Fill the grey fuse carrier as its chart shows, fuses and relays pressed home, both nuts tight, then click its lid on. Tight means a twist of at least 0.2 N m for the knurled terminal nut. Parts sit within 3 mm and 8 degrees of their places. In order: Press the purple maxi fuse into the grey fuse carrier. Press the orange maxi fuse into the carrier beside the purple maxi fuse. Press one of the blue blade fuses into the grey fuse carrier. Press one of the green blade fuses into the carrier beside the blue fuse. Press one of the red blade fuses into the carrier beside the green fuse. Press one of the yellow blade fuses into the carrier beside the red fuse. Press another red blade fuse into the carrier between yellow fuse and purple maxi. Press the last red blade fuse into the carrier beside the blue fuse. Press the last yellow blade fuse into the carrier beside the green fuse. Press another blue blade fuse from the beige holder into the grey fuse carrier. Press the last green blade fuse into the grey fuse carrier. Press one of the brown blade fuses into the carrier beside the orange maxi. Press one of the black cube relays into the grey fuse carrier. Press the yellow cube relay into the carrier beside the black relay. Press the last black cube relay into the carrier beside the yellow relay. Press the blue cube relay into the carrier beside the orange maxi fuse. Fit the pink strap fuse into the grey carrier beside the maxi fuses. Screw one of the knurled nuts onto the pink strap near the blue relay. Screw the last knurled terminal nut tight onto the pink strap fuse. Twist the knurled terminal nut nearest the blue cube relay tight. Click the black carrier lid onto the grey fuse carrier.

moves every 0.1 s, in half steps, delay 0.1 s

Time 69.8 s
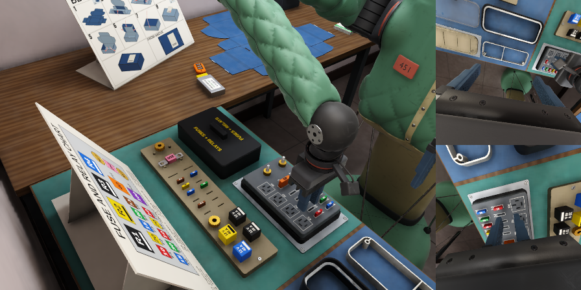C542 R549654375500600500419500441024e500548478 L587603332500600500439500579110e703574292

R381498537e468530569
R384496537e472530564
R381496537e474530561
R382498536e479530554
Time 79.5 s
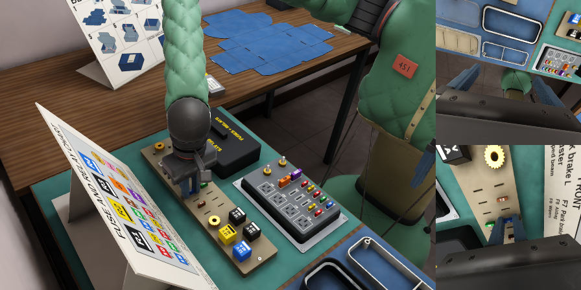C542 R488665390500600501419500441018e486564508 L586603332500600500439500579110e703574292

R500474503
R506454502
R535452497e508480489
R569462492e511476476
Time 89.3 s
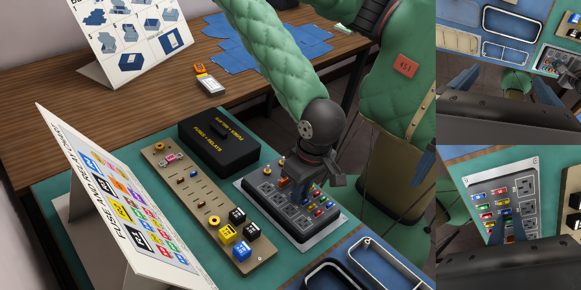C542 R550660384500600500419500441018e496550484 L587603332500600500439500579110e703574292

R499524504
R499514504
R499506504
R500500503
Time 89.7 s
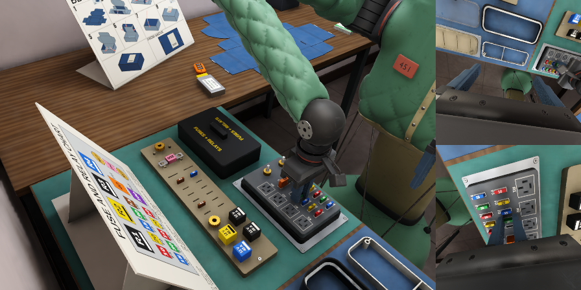C542 R550660384500600500419500441018e496550485 L586603332500600500439500579110e702574292

hold
R500498503
hold
hold
hold
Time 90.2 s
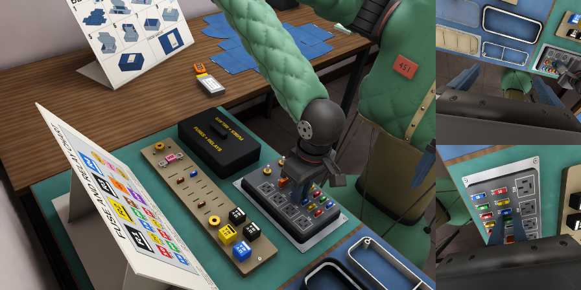C542 R550660384500600500419500441018e496550485 L586603332500600500439500579110e703574292

hold
R498500503
hold
hold
R500498503500500500500
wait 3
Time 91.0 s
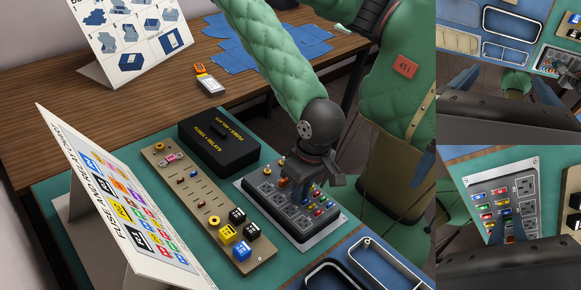C542 R550660384500600500419500441018e496550485 L586603332500600500439500579110e703574292

hold
hold
hold
hold
R500498503500500500510
R500498503500500500506
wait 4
R500494503
R500480503
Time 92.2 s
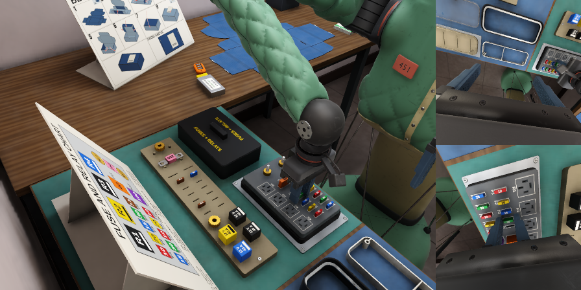C542 R549660384500600500419500441024e496550485 L586603332500600500439500579110e703574292

R493468502
R467470500
R438478498
R411490498e485524523
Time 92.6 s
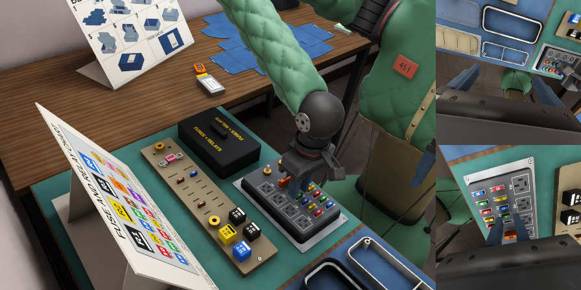C542 R547656384500600500419500441024e496549488 L587603332500600500439500579110e703574292

R395496496e482526527
R392498496e483528522
R392498496e484530518
R392496496e485530513
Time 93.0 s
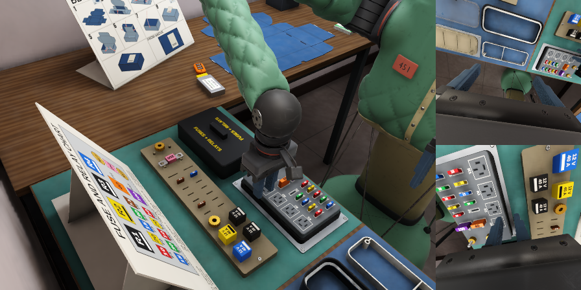C542 R525655383500600500419500441024e493553496 L586603332500600500439500579110e703574292

R397498497e487530507
R404500497
R418504498
R444516498
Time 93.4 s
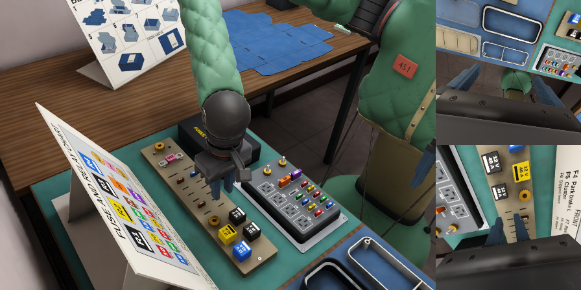C542 R503655381501600500419501441024e490558501 L586603332500600500439500579110e703574292

R464532501
R486538502
R496534502
R502522501
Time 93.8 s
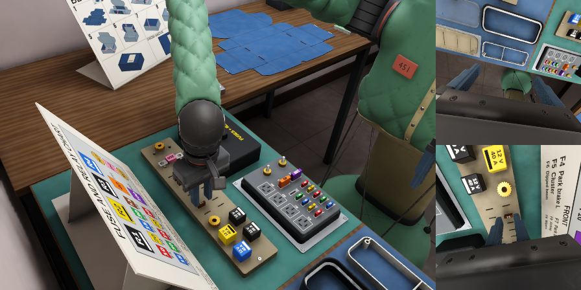C542 R494661381500600500419500441024e488563500 L586603332500600500439500579110e703574292

R502510501
hold
hold
hold
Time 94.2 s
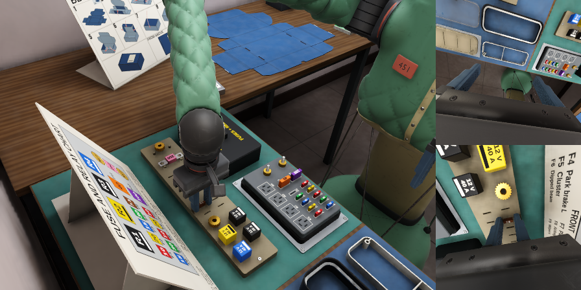C542 R494665381500600500419500441024e487565500 L586603332500600500439500579110e703574292

hold
R500498503500500500486
hold
hold
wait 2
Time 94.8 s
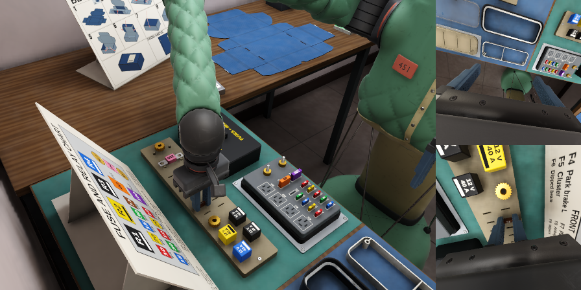C542 R494665381500600500419500441018e487565500 L586603332500600500439500579110e703574292

hold
R500490503
R500470503e504490491
R508448503
R540440508
R576448513
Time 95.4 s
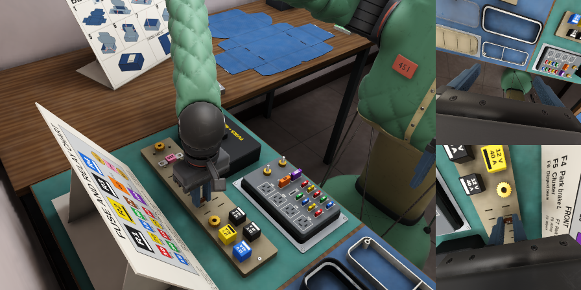C542 R495659381500600500419500441018e488561500 L586603332500600500439500579110e703574292

R606468516e514472485
R627486519e515472477
R633496521
R628498520
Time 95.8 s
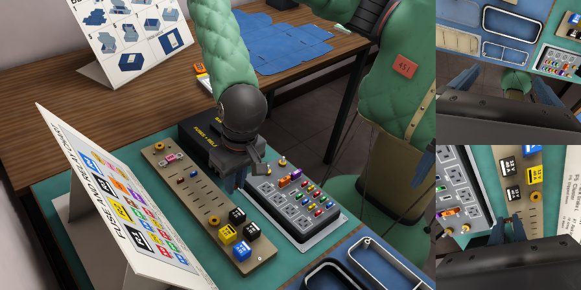C542 R516652384499600500419499441018e492553500 L587603332500600500439500579110e703574292

R615506517
R601514516e511494456
R570518511e509500462
R544520508e504508468
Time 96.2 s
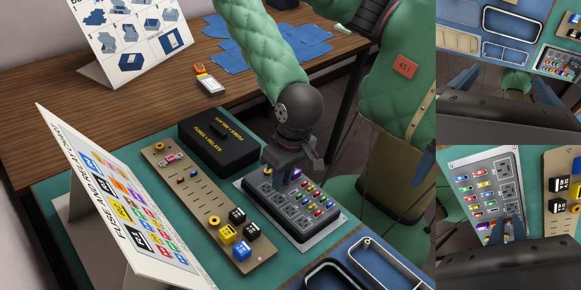C542 R541654387500600500419500441018e495549494 L586603332500600500439500579110e703574292

R521516506
R506508505
R500504503
hold
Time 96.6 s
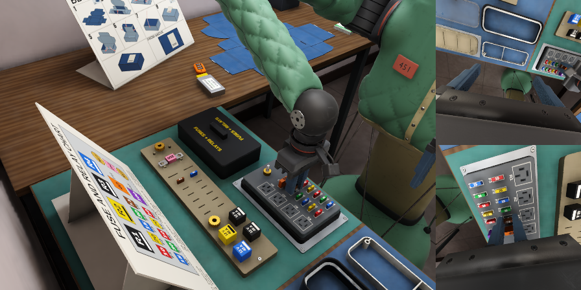C542 R547658388500600500419500441018e495549491 L586603332500600500439500579110e703574292

hold
hold
R500498503
R500502503
R500510503
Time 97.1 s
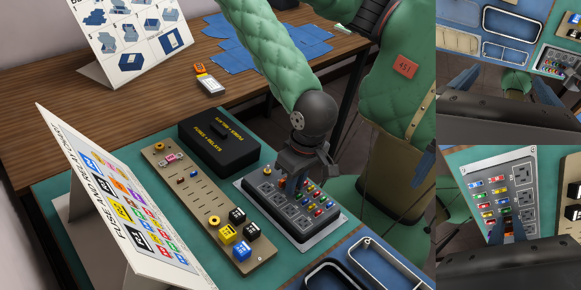C542 R547658388500600500419500441018e495550490 L586603332500600500439500579110e703574292

R500518503
R500526503
R500534503
R500536503
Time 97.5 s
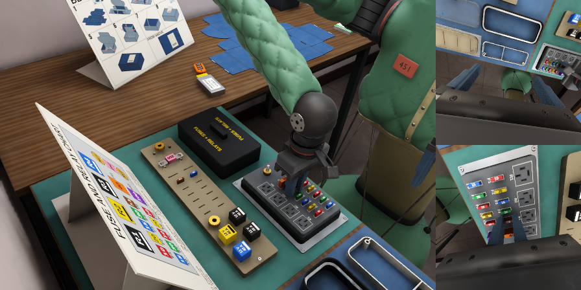C542 R547659388500600500419500441018e495550490 L587603332500600500439500579110e703574292

R500536503
R500522503
R500512503
R500504503
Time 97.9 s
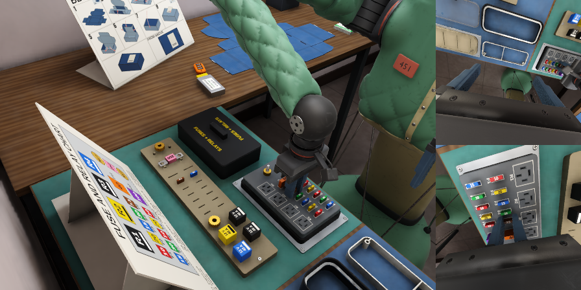C542 R547661388500600500419500441018e495552489 L586603332500600500439500579110e702574292

R500498503
hold
R500496503
hold
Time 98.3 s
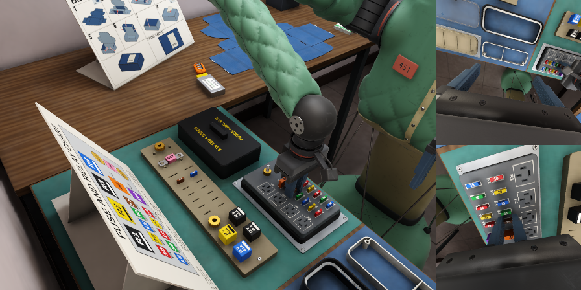C542 R547661388500600500419500441018e495551490 L586603332500600500439500579110e703574292

hold
R500496503500500500514
hold
hold
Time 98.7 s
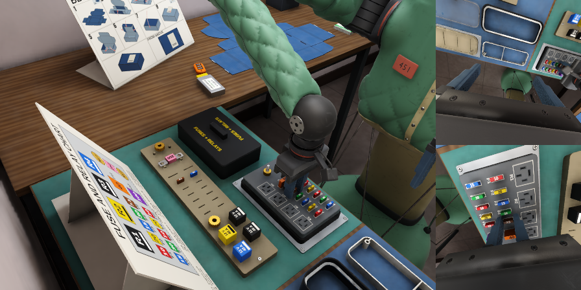C542 R547661388500600500419500441031e495551490 L586603332500600500439500579110e703574292

hold
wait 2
R500494500
R494474495e504494495
R482454484e507488498
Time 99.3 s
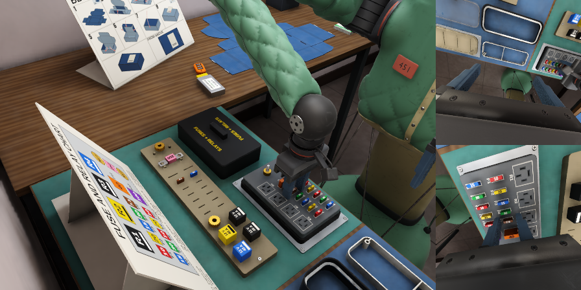C542 R547660388500600500419500441032e495551490 L586603332500600500439500579110e703574292

R454448458e504498488
R429458431e500518470
R418476420e498528456
R419492421e499534449
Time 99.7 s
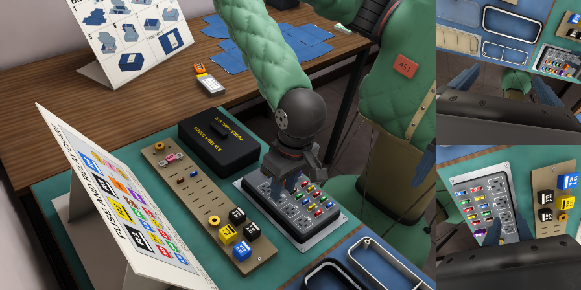C542 R535650376500600500419500441032e496549488 L587603332500600500439500579110e703574292

R433502433e500534450
R448514450e500536454
R469528474
R486542489
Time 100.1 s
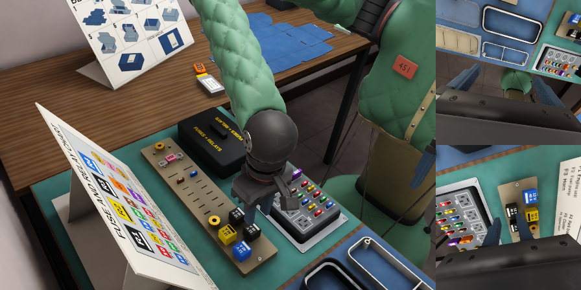C542 R522652363500600500419501441032e496555481 L586603332500600500439500579110e703574292

R497548498
R500542500
R500526503
R500512503
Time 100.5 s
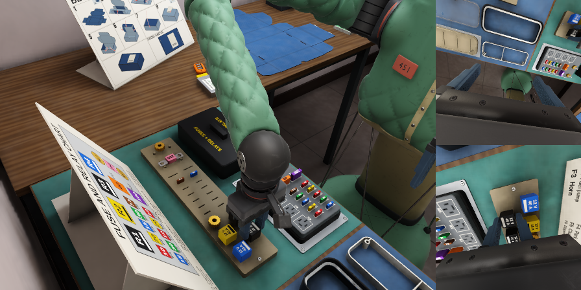C542 R521662362500600500419500441032e495560477 L586603332500600500439500579110e703574292

R500502503
hold
hold
R500498503500500500486
hold
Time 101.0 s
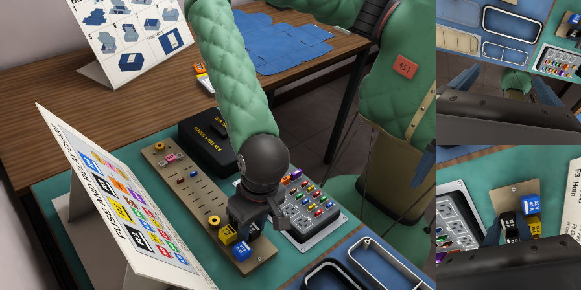C542 R521663362500600500419500441032e494561477 L586603332500600500439500579110e703574292

hold
hold
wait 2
R500484503
R500464503e505490496
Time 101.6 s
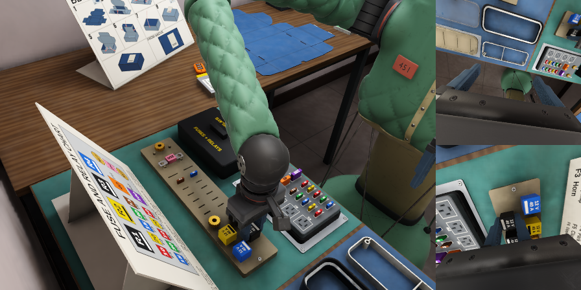C542 R521663362500600500419500441027e494561477 L586603332500600500439500579110e703574292

R522452507
R563456513
R594472519
R610486521e519480472
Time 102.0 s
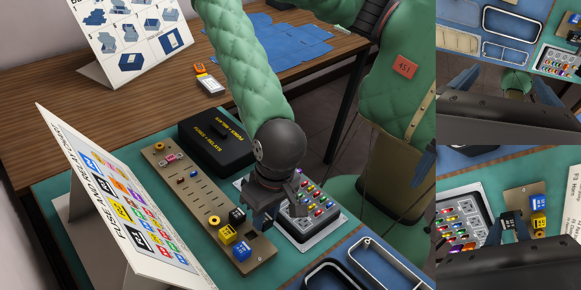C542 R530655363500600500419500441027e496556478 L586603332500600500439500579110e703574292

R597496521e519486469
R571498516e512494474
R542500512
R515504507
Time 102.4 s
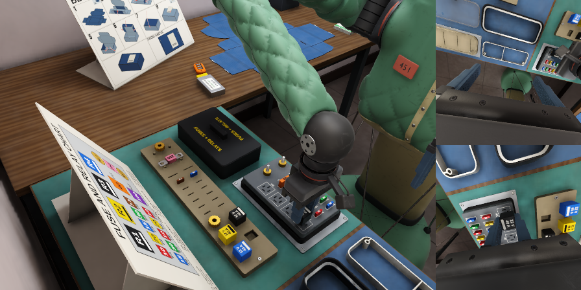C542 R548654367500600500419500441027e500550474 L587603332500600500439500579110e703574292

R503504502
hold
hold
hold
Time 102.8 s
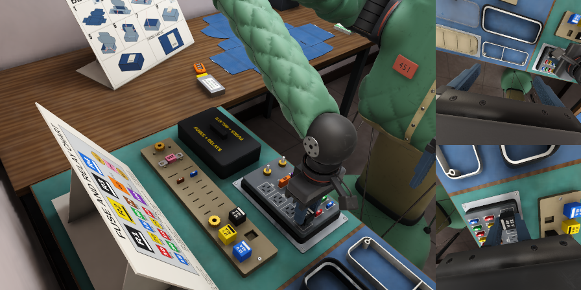C542 R549655367500600500419500441027e500550473 L586603332500600500439500579110e703574292

hold
R500500503
R500504503
R500508503
R500514503
